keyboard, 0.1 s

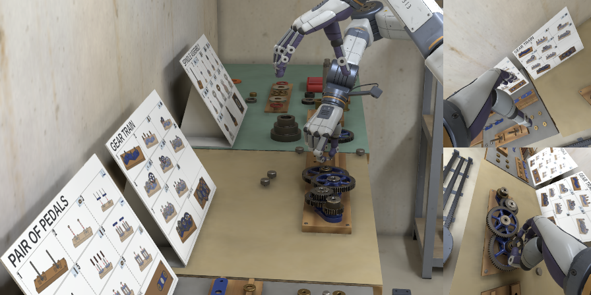R 249 641 1711, 0 100 0, -58 0 -82, 15, tips 17 25 107, 17 67 108, 6 44 67, -10 41 60, -21 40 54. L 160 310 1304, 0 100 0, 99 0 -14, 96, tips 15 12 123, 21 -106 124, 4 -106 125, -13 -107 122, -28 -104 102. Base. Camera 727, -1 33 94, 100 2 0

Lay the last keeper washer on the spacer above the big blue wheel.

R> d1 f8 x3
